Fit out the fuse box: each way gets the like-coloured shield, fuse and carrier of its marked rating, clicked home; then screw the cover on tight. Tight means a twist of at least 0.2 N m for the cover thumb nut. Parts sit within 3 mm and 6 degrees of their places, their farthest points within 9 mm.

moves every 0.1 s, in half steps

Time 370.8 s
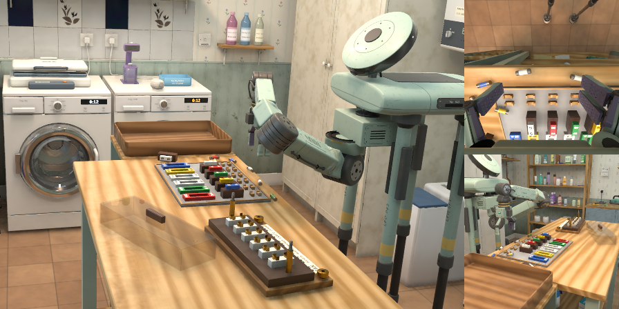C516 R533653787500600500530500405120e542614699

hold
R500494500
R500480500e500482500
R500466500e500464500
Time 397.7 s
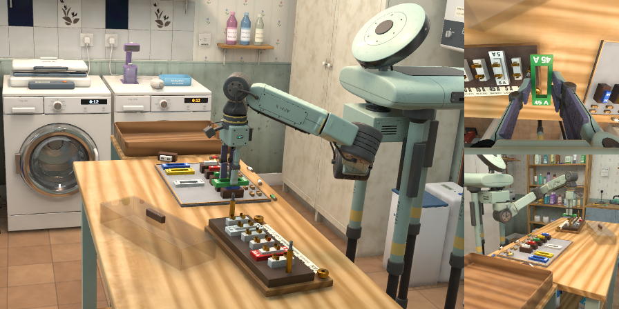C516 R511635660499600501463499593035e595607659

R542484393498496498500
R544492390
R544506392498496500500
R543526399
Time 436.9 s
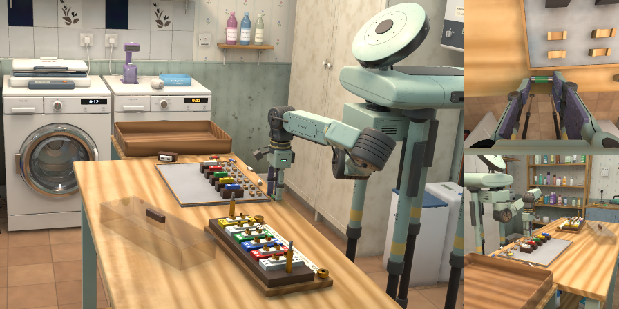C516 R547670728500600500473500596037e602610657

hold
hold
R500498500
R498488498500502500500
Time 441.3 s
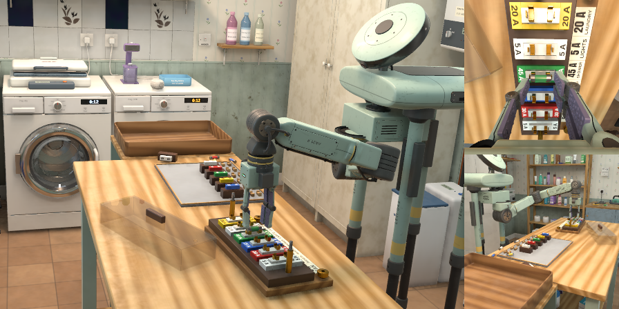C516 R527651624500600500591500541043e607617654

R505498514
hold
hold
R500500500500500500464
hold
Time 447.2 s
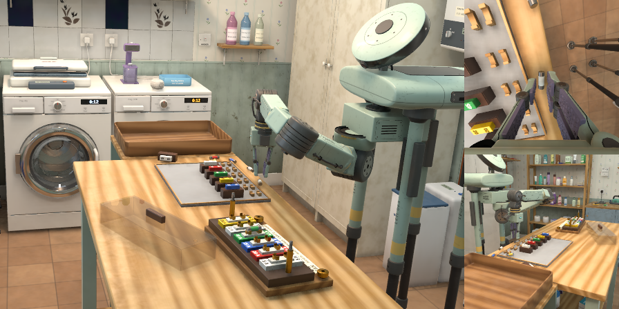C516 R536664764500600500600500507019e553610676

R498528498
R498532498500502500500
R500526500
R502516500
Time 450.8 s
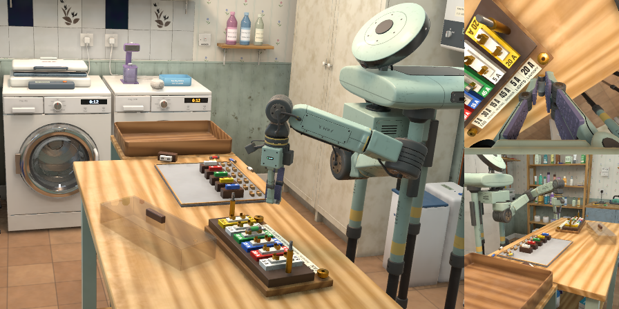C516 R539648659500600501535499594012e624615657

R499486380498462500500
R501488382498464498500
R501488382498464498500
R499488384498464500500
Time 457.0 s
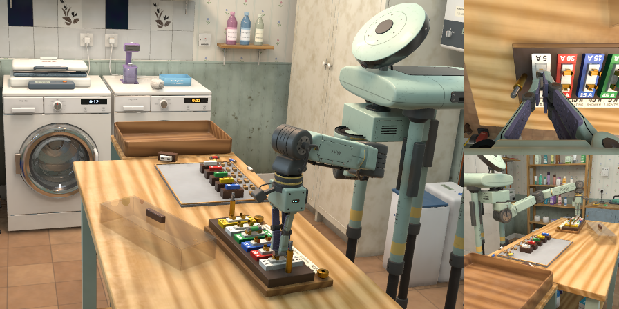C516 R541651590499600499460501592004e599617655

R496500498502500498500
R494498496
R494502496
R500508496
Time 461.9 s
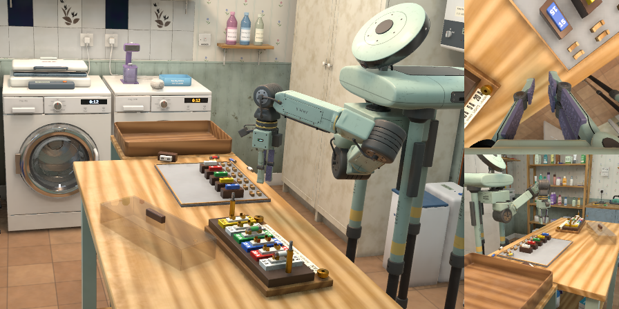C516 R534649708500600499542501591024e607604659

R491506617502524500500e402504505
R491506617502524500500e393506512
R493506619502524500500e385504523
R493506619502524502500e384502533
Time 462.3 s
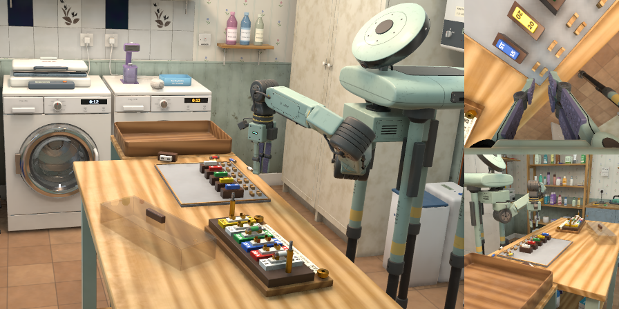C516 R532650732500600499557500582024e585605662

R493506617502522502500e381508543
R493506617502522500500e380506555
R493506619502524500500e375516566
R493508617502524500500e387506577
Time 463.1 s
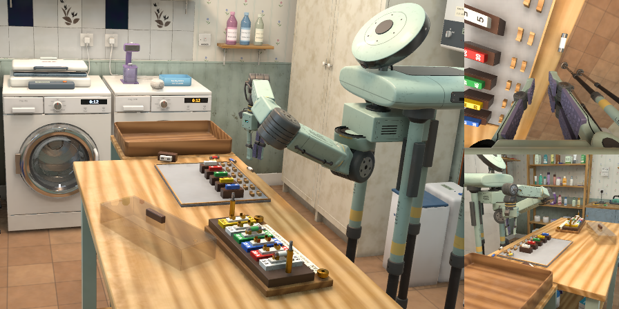C516 R529654780500600500581500559024e540608692

R493530599502522502500
R494540585502520500500
R494542553500512500500
R498536522502506502500
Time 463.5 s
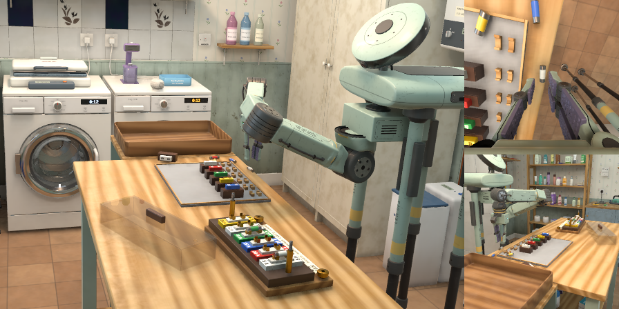C516 R529661797501600499588500548024e530609708

R498520502502502502500
hold
hold
hold
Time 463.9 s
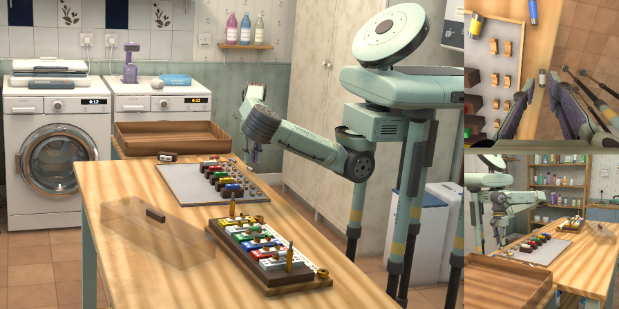C516 R528664798500600500588500547024e530610708

R502514498
R502528498500498500500
R502534500
R500528500
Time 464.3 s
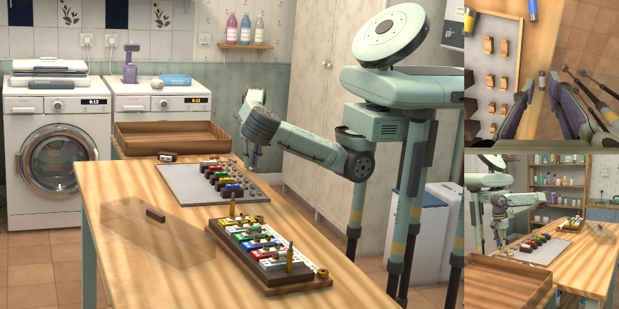C516 R529668797500600500588500548024e530611707

R502516500
hold
R500500500
R500500500500500500482
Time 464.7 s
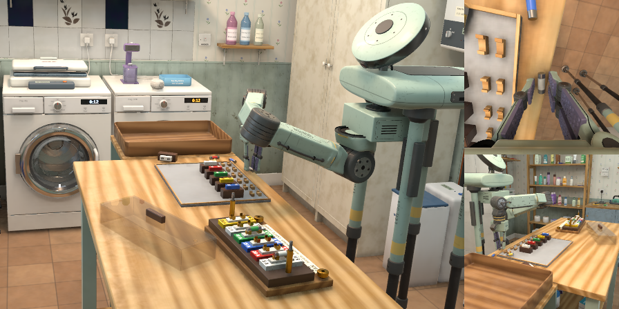C516 R529670797500600500588500548024e529612707

hold
hold
hold
hold
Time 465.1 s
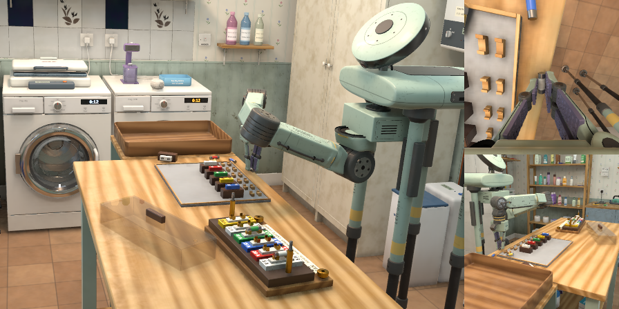C516 R529670797500600500588500548013e529612707

hold
hold
hold
R498498500
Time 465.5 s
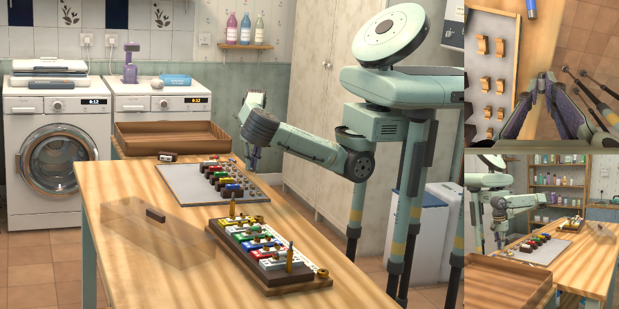C516 R529670797500600500588500548012e529612707

R498486498500502500500
R499472492500504500500
R499458466500514500500
R497452436500522500500
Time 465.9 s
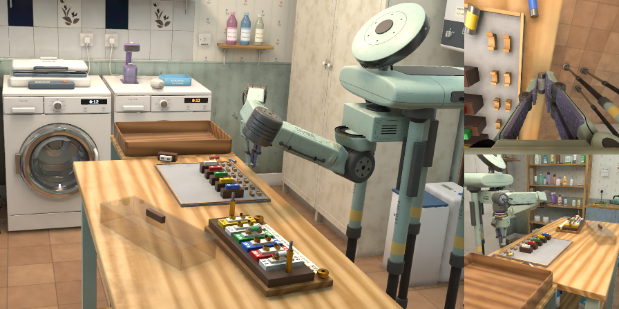C516 R529664793499600500591500542012e531611705

R493456406500530500500
R494468392500532498500e541536409
R493476384498532498500e551538404
R493482382498532498500e571516406
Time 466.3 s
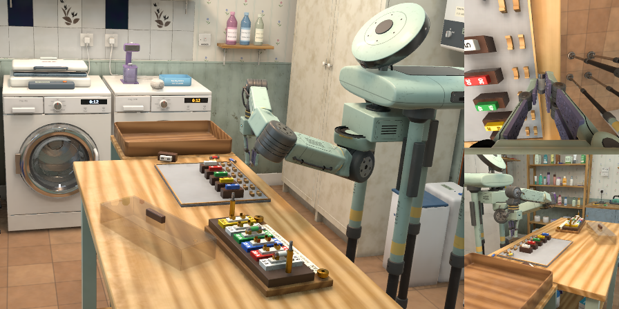C516 R527657771500600501598500521012e540616686

R493484382498534500500e590494411
R493486384498534500500e596490419
R495486382498534500500e603490426
R495486382498534498500e604492436
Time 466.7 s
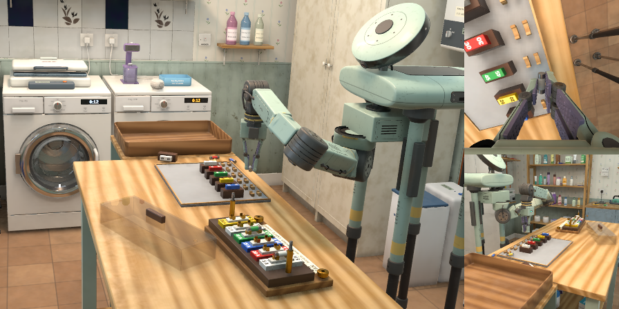C516 R526654747500600501600500497012e559616669

R493486380498534498500e602496444
R493486384500532500500e599496457
R493486382498532500500e600492464
R493486380498534500500e594492473
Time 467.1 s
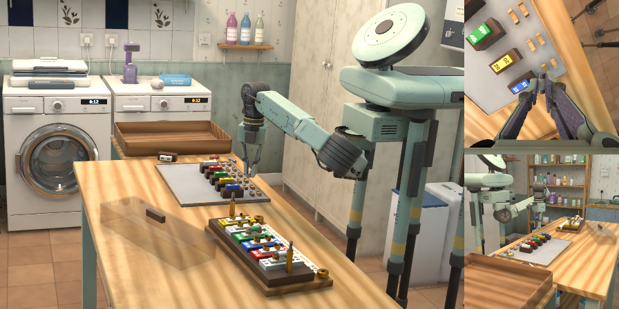C516 R525651723500600501597500474012e581615659

R493486382498534500500e585490482
R491486382500534500500e581486488
R493486382498534500500e570490493
R493486384498534500500e558490498
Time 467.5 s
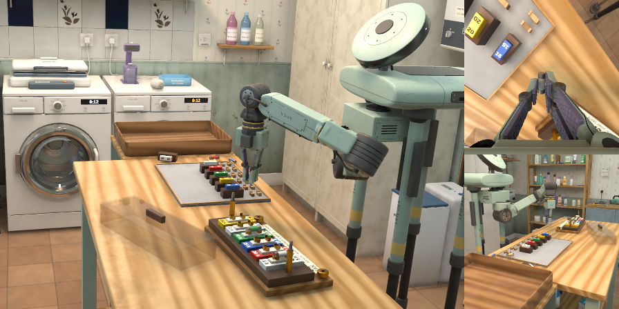C516 R524648699500600501588500452012e597614656

R493486384498534500500e546494499
R491486382498534500500e534500497
R491488382498534500500e528492502
R491488380498534500500e520494503
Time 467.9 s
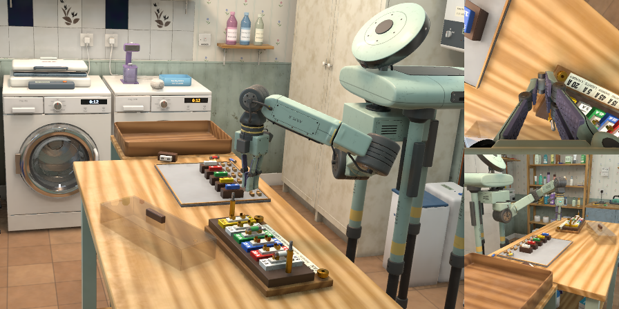C516 R523645675501600501574500433012e605613655

R493488382498534500500e510500499
R493490382498534500500e504490504
R491494382498534500500e496492502
R492500386498532500500e486504499
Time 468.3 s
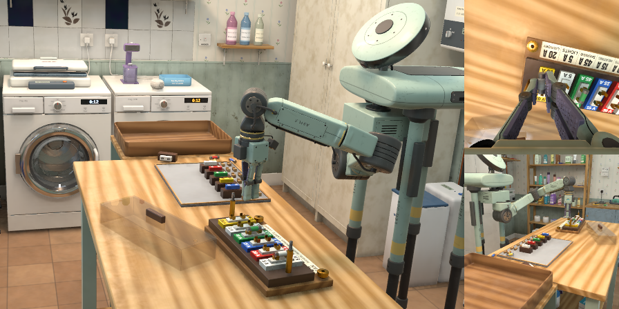C516 R522643650500600501556500417012e607612656

R490514398498530500500
R492526414498526500500
R494532446498520500500
R494532478
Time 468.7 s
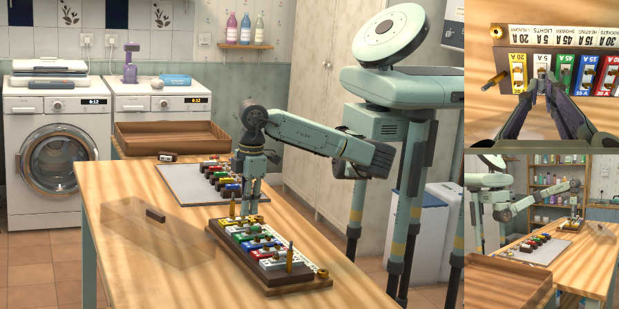C516 R521648635501600500542500409012e604616654

R496522498498504502500
hold
hold
hold
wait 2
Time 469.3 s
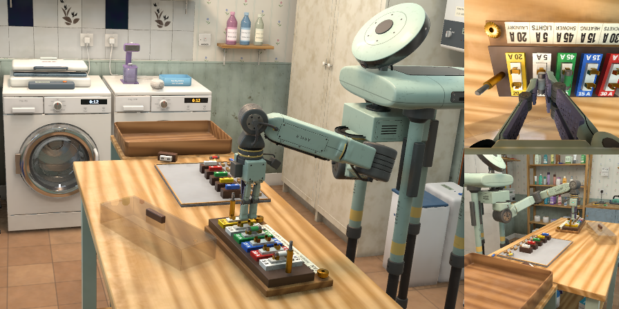C516 R521650635500600500541500409012e604617654

hold
R498500502
hold
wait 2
R500506498
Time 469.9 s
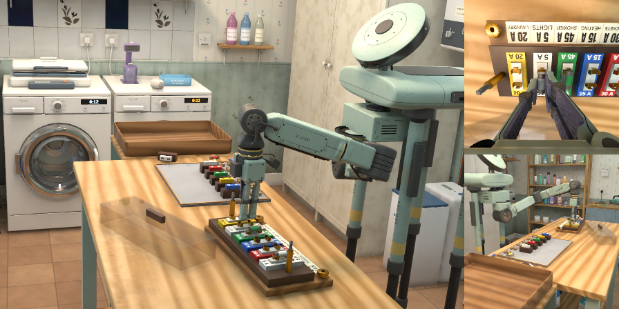C516 R520650636500600500541500409012e604617654

R502512498
R502516498
R500514500500500498510
R500508500500500498505
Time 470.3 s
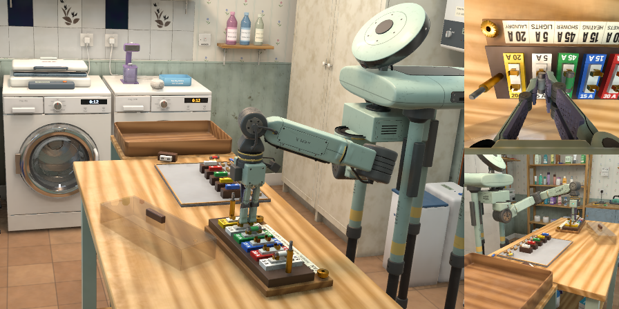C516 R521653635500600500541500409012e604619653

hold
hold
R500498500
R500490500
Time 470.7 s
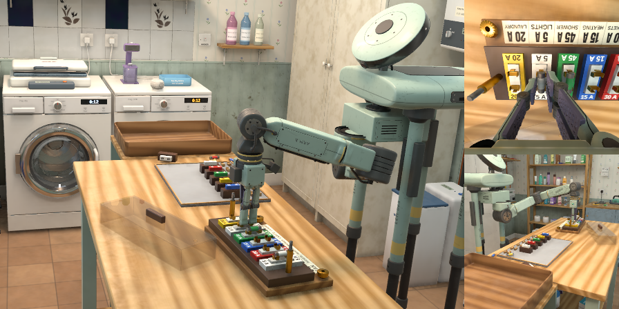C516 R521653635501600500541500409017e604619653

R500482500
R500484500
hold
R500498500
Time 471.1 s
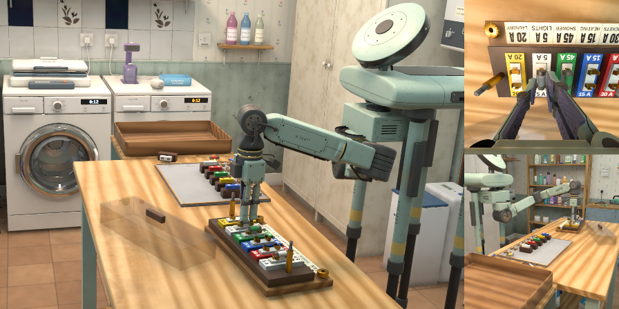C516 R521651635501600500541500409017e604618654

R500500500500500500490
hold
hold
hold
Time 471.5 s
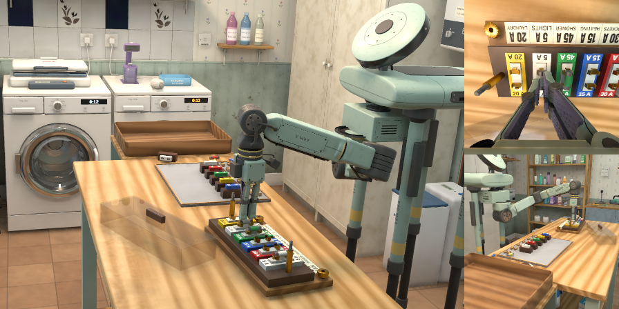C516 R521651635501600500541500409004e604618654

hold
R500510500
R500520500
R500526500
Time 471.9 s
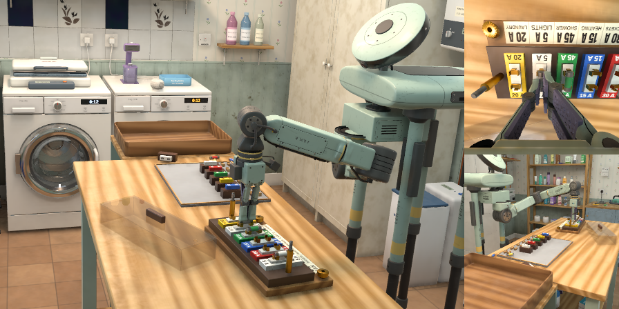C516 R521652635501600500541500409004e604618654

R500526500
R500528500500500500497
R500526500
R500520500
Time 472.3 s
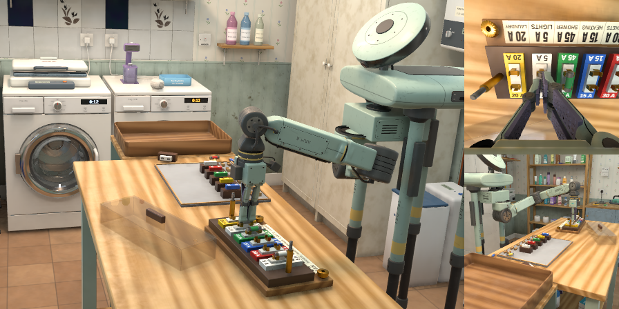C516 R521652635499600499541499409003e605619653

R500514500
R500506500
R500502500
R500500500
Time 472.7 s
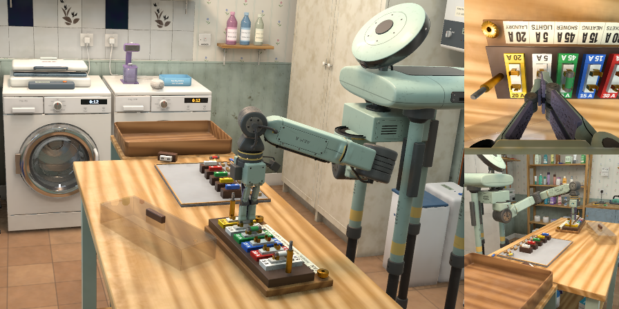C516 R521652636500600499541499409000e605619654

hold
hold
hold
R500486500
R500470504502502500500
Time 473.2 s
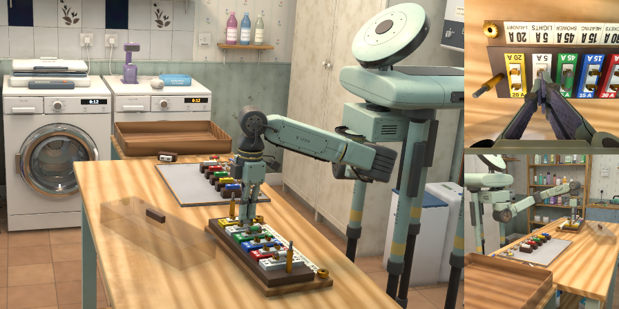C516 R521650636500600500541500409000e604618654

R496444522502506500507
R491434547502508500540
R488440577502508500540
R485462599502510498540
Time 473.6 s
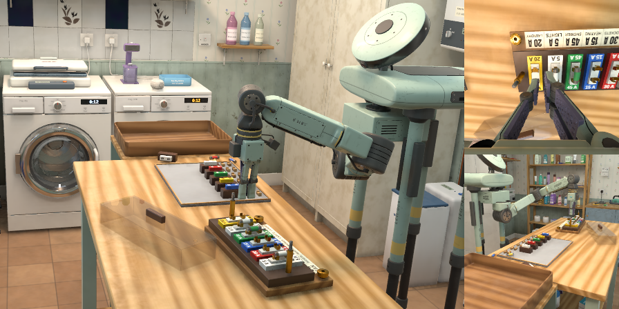C516 R519639647500600501536501407014e602612656

R483480616502510500538
R481492618502510500500
R483502618504510500500e481486507
R481506620504512500500
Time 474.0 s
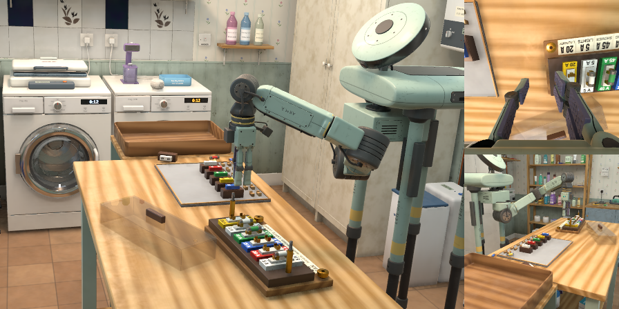C516 R515637671501600502529502404048e598609657

R483510618504510500500
R483510616504510500500
R481512620504510500500
R481510618504510500500e453486518
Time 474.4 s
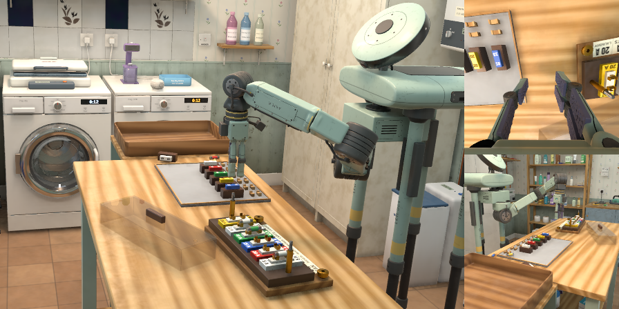C516 R511639695501600503522503403047e591607659

R483510616504510500500e449484520
R483510616504510502500e446484524
R481510618504510502500
R481510616504510500500
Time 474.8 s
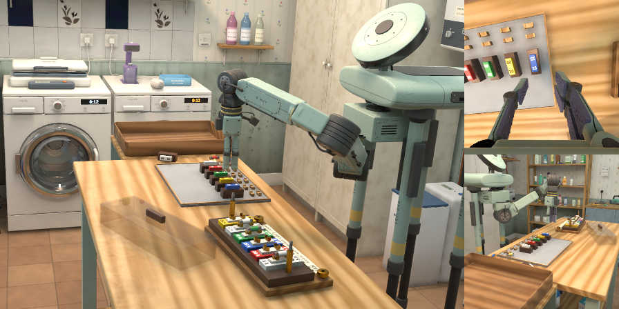C516 R507641719501600505515505401047e580604664

R483510616504510500500e416512530
R483510618502512502500e412516535
R481510618502512502500e419506544
R481510616504510502500e426496554
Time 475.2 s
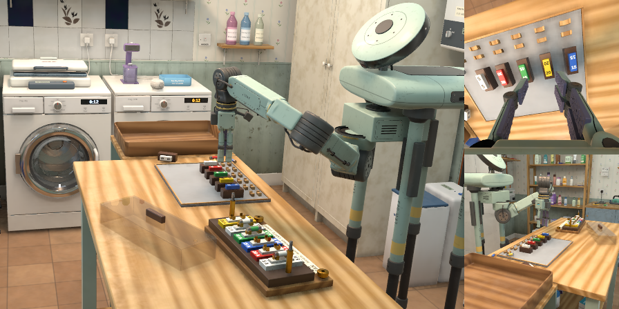C516 R504643743502600506507506400047e563605672

R481510618504510502500e414516557
R483510616504510500500e414520563
R483510616504510500500
R483510618504510502500
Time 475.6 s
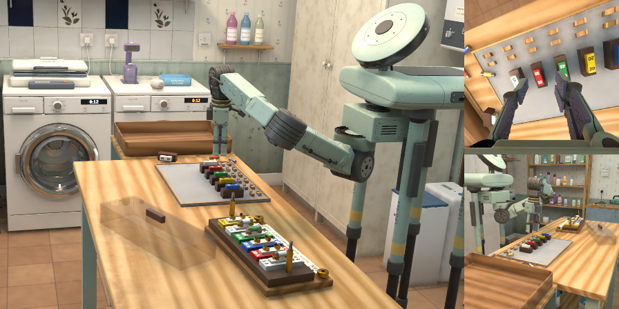C516 R500645767502600508500508400047e546607685

R483512618502510502500
R480514614502510502500
R481520616504510502500e436526587
R482526612504510502500e440536585
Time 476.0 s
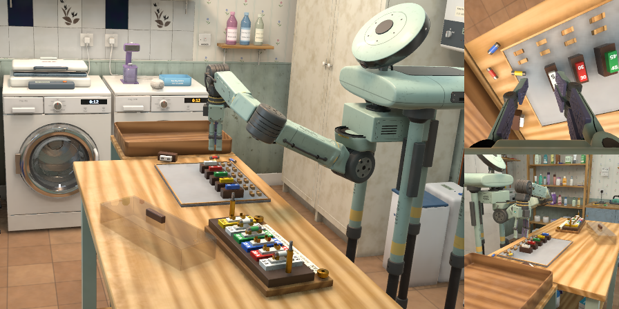C516 R496649790503600510493510401047e533608703

R486540601504510502500
R488550583502508504500
R492550549502506504500
R495538518
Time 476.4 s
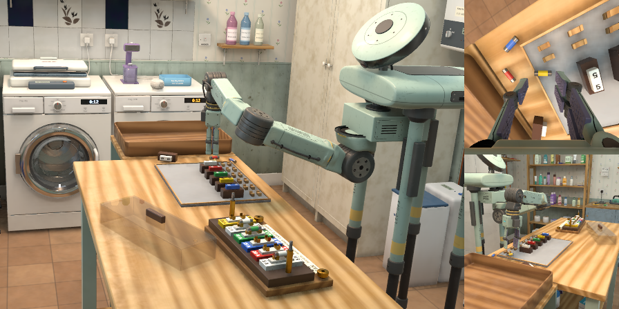C516 R494658805502599510488510401047e525614716

R498520500
R498508498
hold
hold
hold
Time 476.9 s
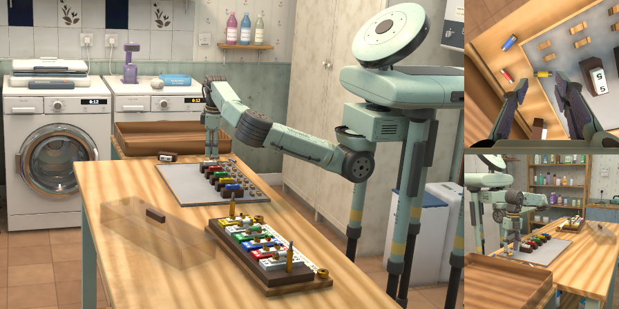C516 R494660805501599511488511401047e525615716

hold
R502500498
hold
hold
hold
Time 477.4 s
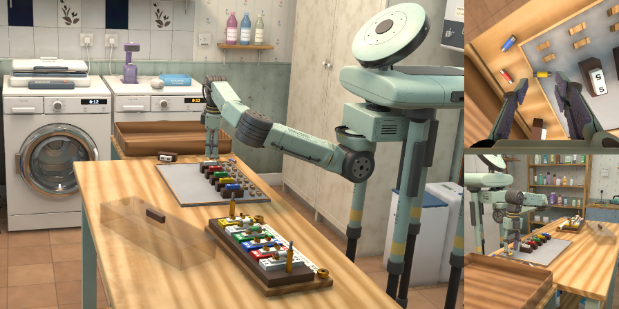C516 R494660805501599511488511401047e525615715

R500504502498498500500
R500508502496498500500
R500522502496498500500
R500534502
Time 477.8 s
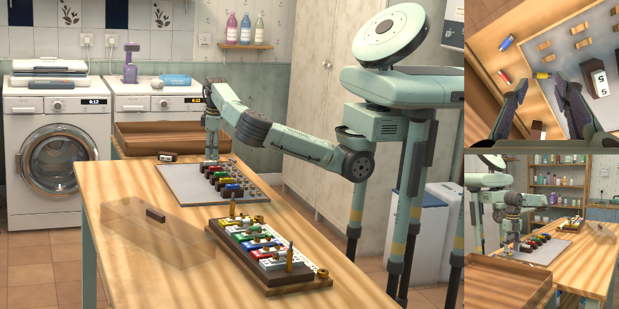C516 R494663805501600509489509401047e525615716

R500534502
R500524502
R500512500
hold
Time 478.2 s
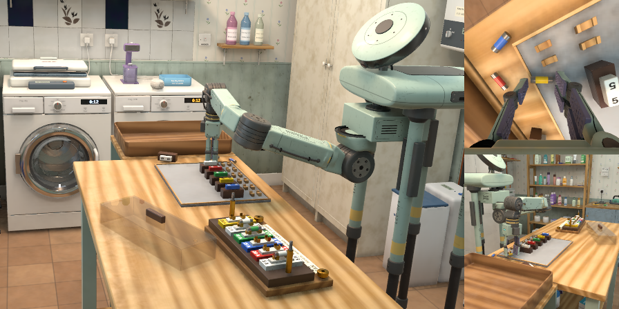C516 R494667805501600509489509401047e524618716

hold
R500500500500500500481
hold
hold
hold
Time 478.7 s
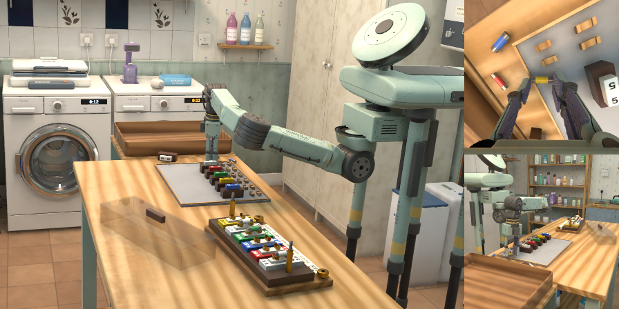C516 R494667805501600509489509401038e524618716

hold
hold
hold
hold
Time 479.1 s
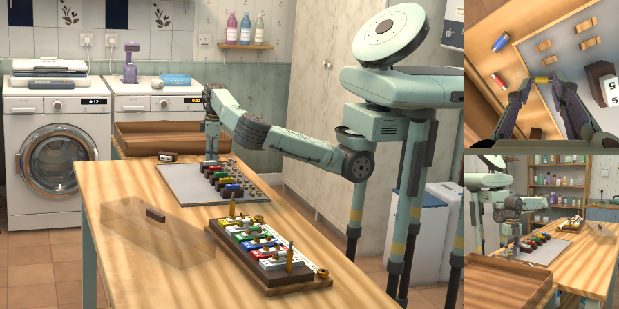C516 R494667805501600509489509401037e524618716

R500492500
R500480500500498500500
R503464484498490498500
R505452456498478498500
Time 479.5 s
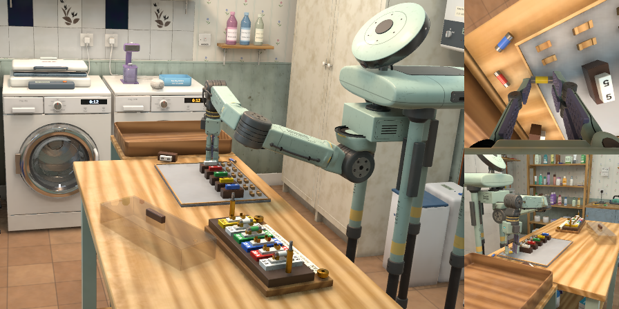C516 R494663804501600508491508401037e525616716

R509448427498468498500
R513454405498462496500
R514464395498462496500
R514472391498460496500
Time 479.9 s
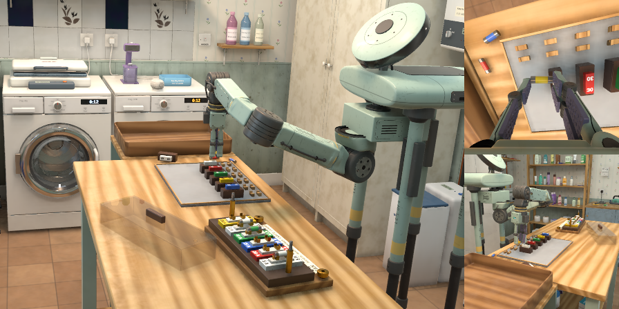C516 R496654787501600508516508402037e533610701

R516476387498460496500
R516480389498460496500
R514482387498460496500e571484425
R514482389498462496500
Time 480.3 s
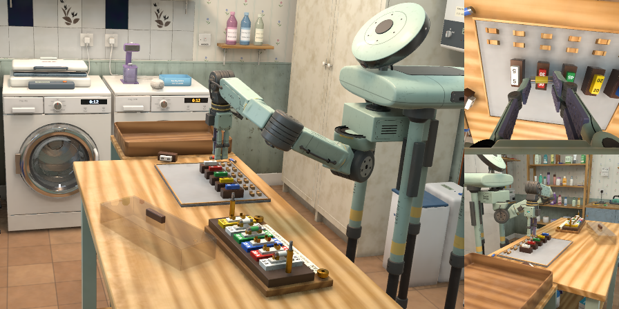C516 R500650764500600507543506410037e546608685

R516482389498462496500
R516482389498460496500
R514484389496460496500
R514482387496460498500
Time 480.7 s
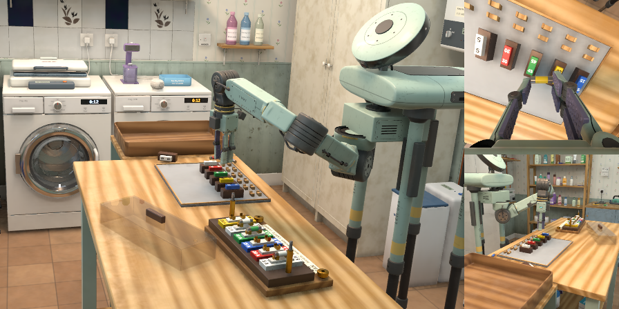C516 R503646741501600506567504425037e561606672

R516482389496460498500
R516482389498460498500
R516482389498460498500e572492471
R514482387498460498500e570492477
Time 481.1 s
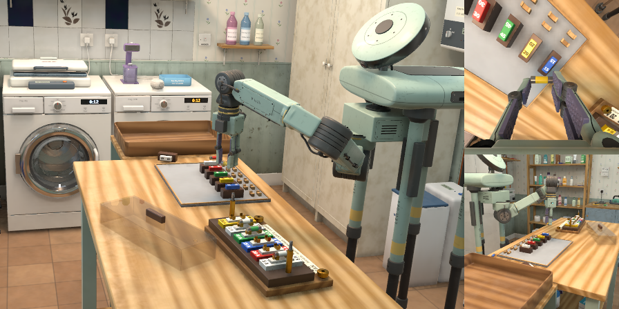C516 R506642718500600505585502447037e576606664

R514482391498462498500e563492483
R514482389496460498500
R516482389496460498500
R516482387496460498500
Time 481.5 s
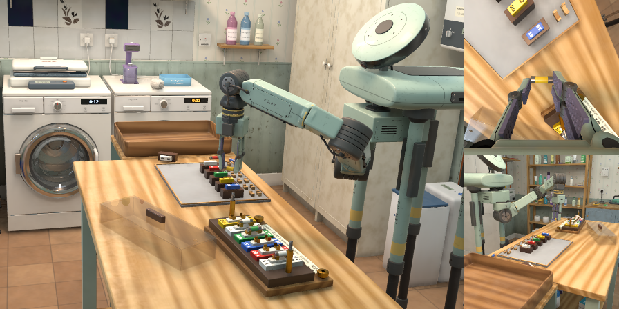C516 R509638696500600504596501472037e589605661

R516482387498460498500
R514482389498462500500
R514486391496462500500
R516492387496460498500
